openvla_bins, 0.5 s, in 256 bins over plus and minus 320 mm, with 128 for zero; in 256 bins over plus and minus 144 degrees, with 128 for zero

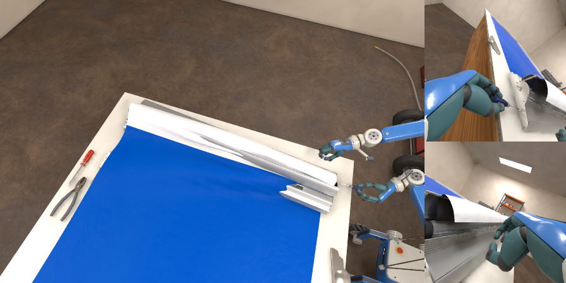R 495 78 1256, -57 62 54, -82 -36 -45, 2, tips 18 34 106, 18 60 108, 7 43 74. L 656 209 1233, -91 -23 35, 31 -93 19, 8, tips 15 -36 125, 24 -59 125, 7 -57 125. Base. Camera 1161, 4 -52 -85

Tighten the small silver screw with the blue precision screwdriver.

128 128 128 128 128 128 6 128 128 128 128 128 128 128 128 128 128 129 128 156 138 120 0 128 128 128 128 128 128 128 128 128 128 128 128
